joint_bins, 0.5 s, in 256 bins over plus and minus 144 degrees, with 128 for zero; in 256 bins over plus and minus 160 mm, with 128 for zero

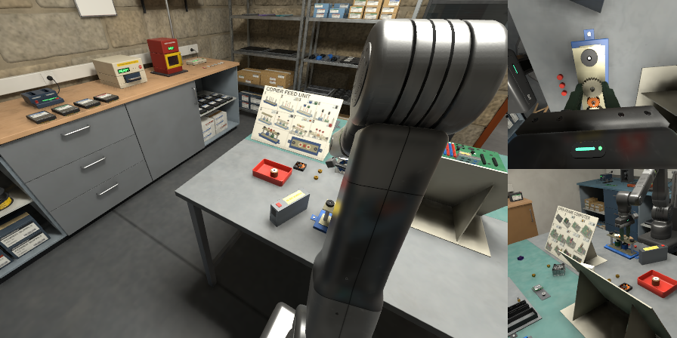R joints -16 24 99 0 58 106, 465 47 104, 0 0 -100, 100 0 0, 36. Torso joints 419. Base. Camera -95 47 625, 67 42 -61, 53 -85 0

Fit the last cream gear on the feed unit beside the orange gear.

128 128 128 128 128 128 120 128 128 128 128
